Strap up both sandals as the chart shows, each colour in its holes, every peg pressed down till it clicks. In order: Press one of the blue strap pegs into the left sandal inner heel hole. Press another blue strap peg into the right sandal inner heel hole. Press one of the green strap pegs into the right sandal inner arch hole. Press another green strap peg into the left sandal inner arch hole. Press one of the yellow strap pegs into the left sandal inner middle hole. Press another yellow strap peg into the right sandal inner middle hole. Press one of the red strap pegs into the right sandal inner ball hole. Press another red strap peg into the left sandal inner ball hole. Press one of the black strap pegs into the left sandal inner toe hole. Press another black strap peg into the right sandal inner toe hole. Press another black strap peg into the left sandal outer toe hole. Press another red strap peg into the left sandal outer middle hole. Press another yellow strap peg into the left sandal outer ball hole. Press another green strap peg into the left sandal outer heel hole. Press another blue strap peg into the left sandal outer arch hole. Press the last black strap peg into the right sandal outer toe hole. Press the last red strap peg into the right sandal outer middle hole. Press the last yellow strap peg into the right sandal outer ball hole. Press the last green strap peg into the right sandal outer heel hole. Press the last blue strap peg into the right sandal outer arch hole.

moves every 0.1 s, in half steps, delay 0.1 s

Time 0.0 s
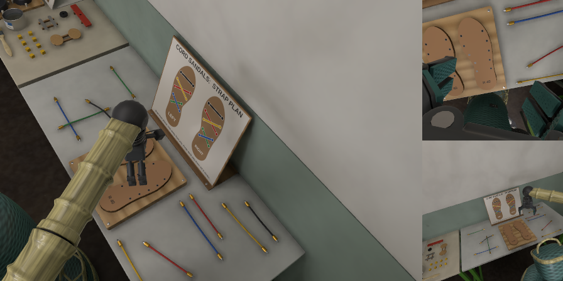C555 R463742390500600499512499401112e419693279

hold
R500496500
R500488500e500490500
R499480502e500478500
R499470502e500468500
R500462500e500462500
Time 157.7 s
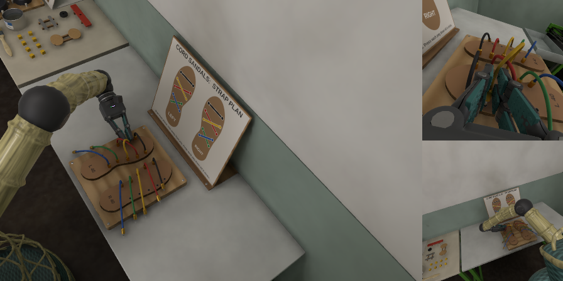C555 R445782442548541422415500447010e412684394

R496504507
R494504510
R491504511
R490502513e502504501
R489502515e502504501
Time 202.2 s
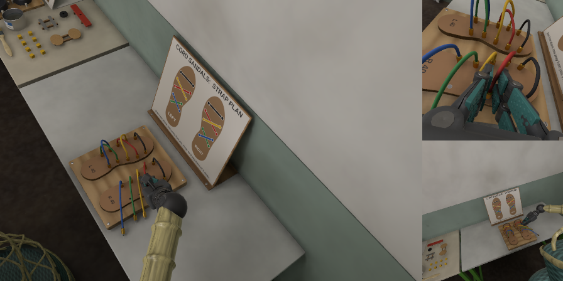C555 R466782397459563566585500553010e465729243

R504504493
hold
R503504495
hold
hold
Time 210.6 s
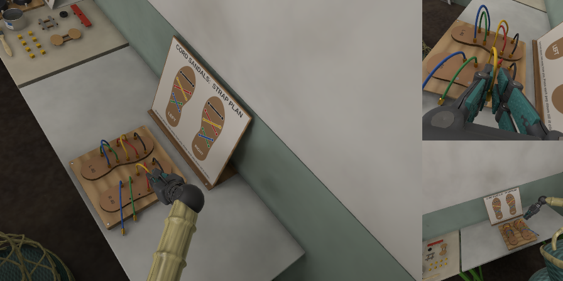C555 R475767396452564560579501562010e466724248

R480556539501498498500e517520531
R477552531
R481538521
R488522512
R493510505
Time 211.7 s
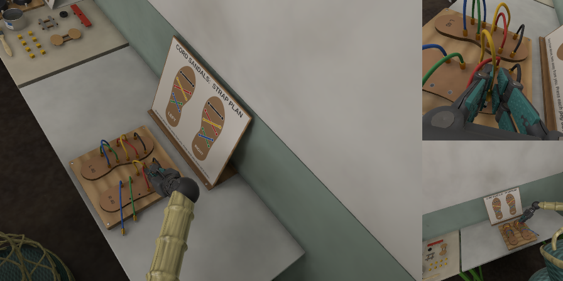C555 R470780405452565559578500563010e469727255

R507498492526500520500
R510500487530500524500
R508500491528500523500
R504502498517500515500
R500506500
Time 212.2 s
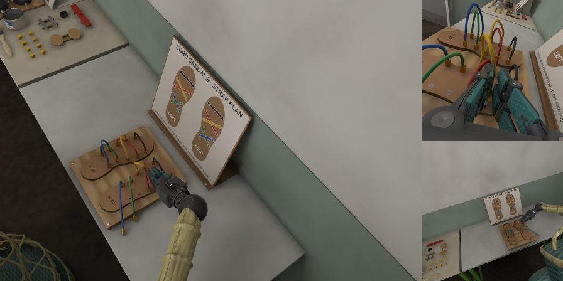C555 R472780403442541571578500563010e469740249

R500508500502500501500
R500508500
R499508502
R497508501
R498504499
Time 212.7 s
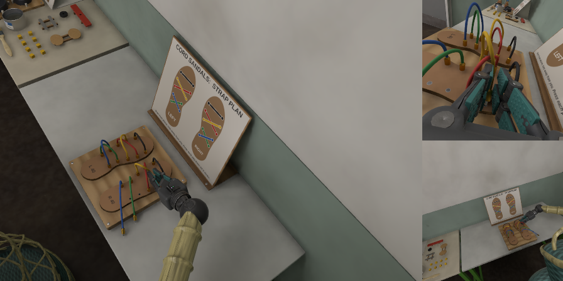C555 R472782403442540571578500563010e469742249

R502504497
R506504494
R508502491
R512500488
R513500486
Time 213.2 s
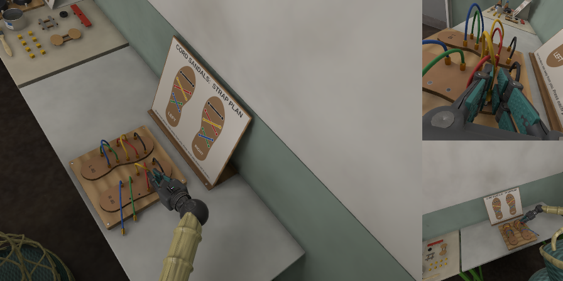C555 R472782402442539571577500563011e468742248

R511502485
R511504485
R510504487
hold
R506504494
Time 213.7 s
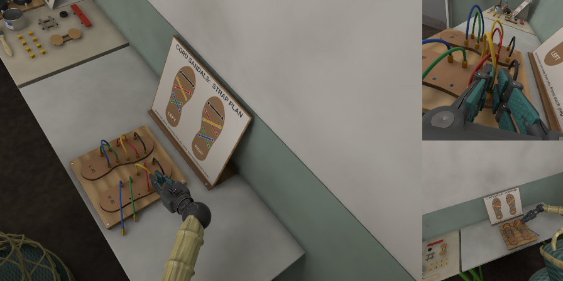C555 R474781400442539571578500563011e468742247

hold
hold
hold
R501504498498500499500
R500506500500500500500
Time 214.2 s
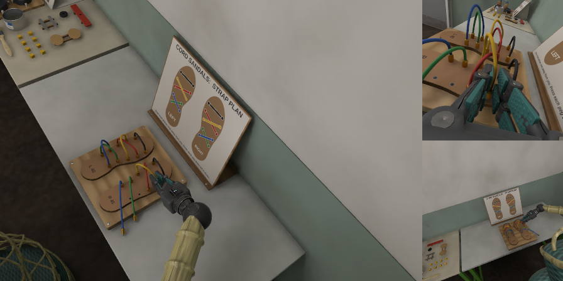C555 R474782400442539571578500563011e468742247

hold
hold
hold
R499502502500500500500
R498502503
R497502505
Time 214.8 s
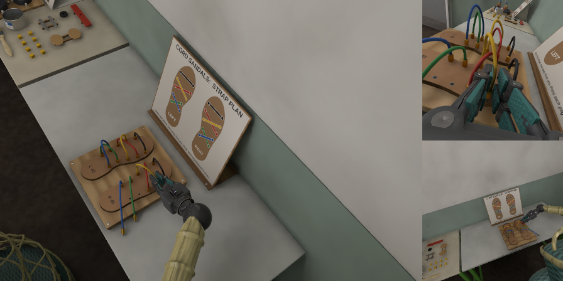C555 R474782400442538572578500563011e468743247

hold
hold
hold
R499506502
R499508502
R499512502
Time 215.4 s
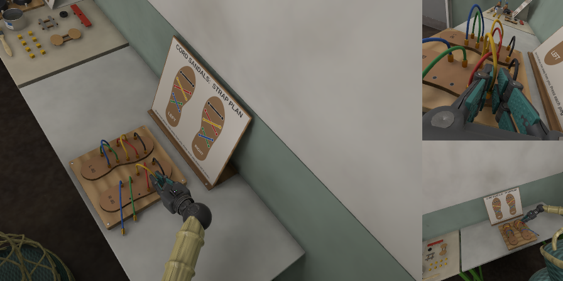C555 R474782400442538572578500563011e468743247

R499516502
R499518502
R499522502
R499518502
R499516502
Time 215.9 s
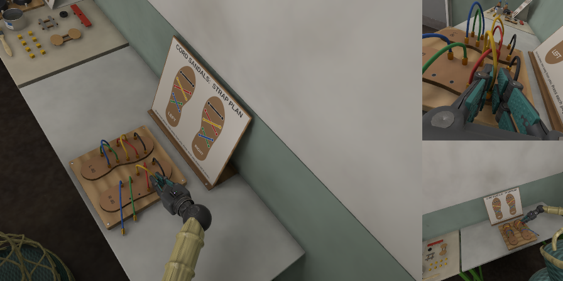C555 R474784400442538572578500563011e468744247

R499514502
R499510502
hold
hold
R500500500500500500500
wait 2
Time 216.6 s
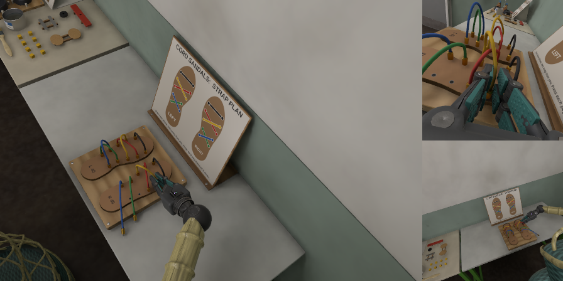C555 R474784400442537572578500563011e468744247

hold
R499500502500500500500
hold
hold
hold
R500500500500500500514
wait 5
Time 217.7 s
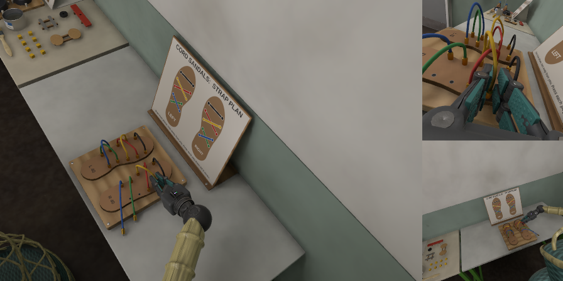C555 R475784400441537572578500563025e468744247

R497498501
hold
R500500500
R507500492498500499500
R516496481497500498500
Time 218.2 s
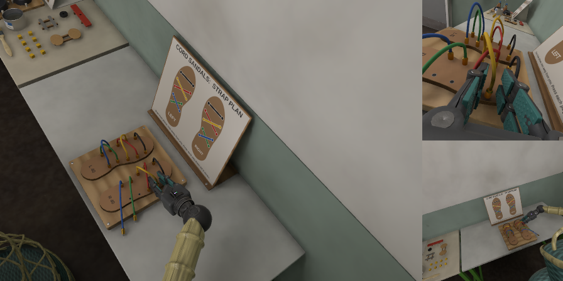C555 R475784399442538572578500563025e468743246

R527484462
R534472446
R530462429
R518456418498502499500
R503454407497502498500
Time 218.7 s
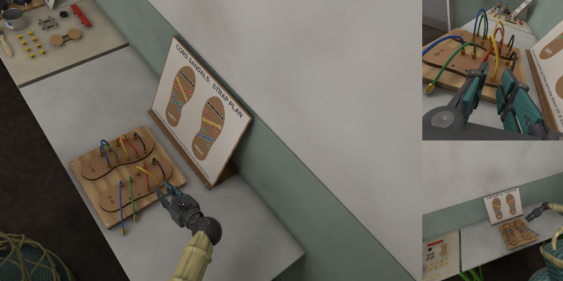C555 R482776383443539572578500562025e462741235

R492458398495502497500
R488472393493504496500
R486486392493504496500
R483498398495502497500
R481508410495502497510
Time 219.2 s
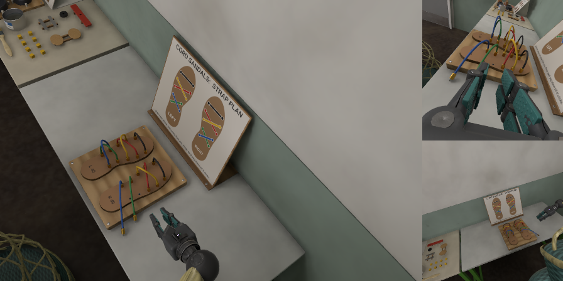C555 R480770355447544572581500559025e445742212

R476516442
R470524480497500498500
R467530520
R462532545
R459534555
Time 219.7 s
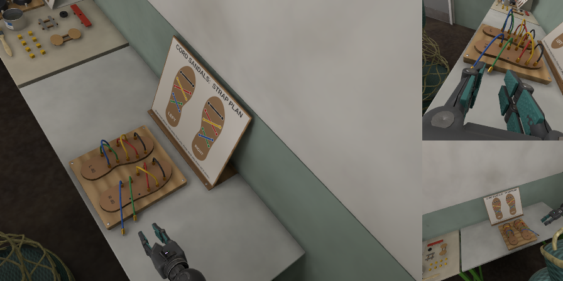C555 R472776351448547572581500558035e440744207

R460534556e523508520
R463532550e523506525
R469530545
R476518533
R484512519
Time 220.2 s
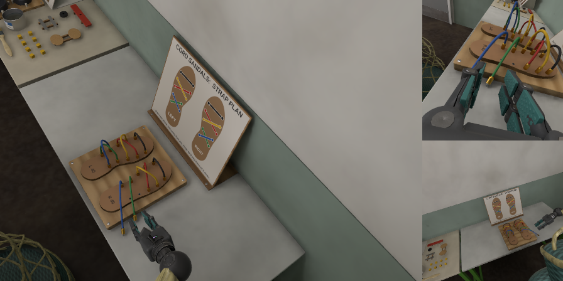C555 R463784364448547572581500558035e446745212

R492506509
hold
hold
hold
hold
R491508516498506499494
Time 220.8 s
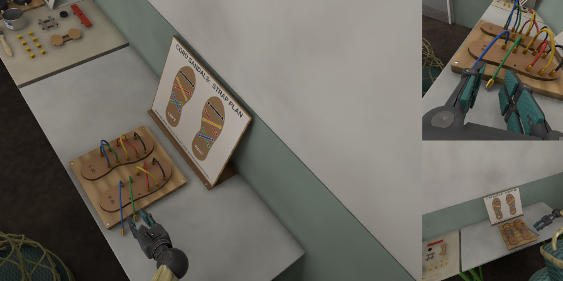C555 R462785365448547572581500558035e446745213

R483516529498512496500
R479520536498510496500
R479520532497506498500
R487516522498504499500
R493508512
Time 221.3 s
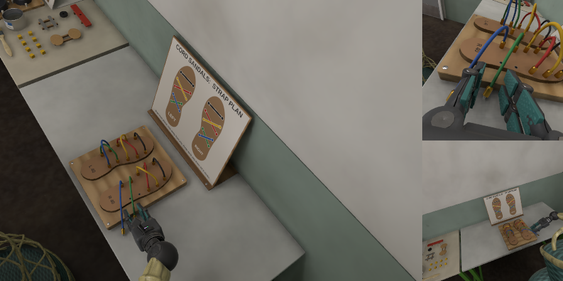C555 R457790373454549574585500552029e449744216

R495502504
hold
hold
R499500502500500500471
hold
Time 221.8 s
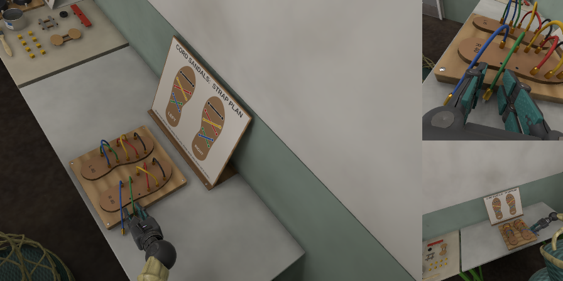C555 R457790373455549574585500552029e449744216

hold
hold
R500498500
R503492495
R504482493498500499500
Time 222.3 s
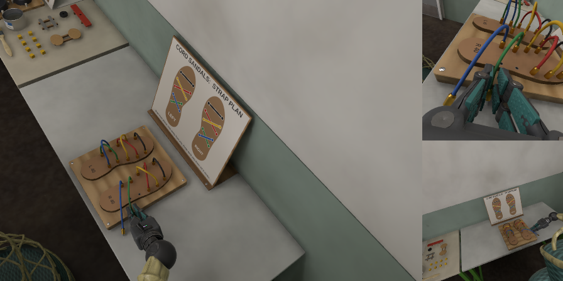C555 R457790373455549574585500552011e449744216

R498464508493500496500
R487450530488498493500
R477450551484498491500
R469460565484498491500e541460561
R470482566489500491500e540468563
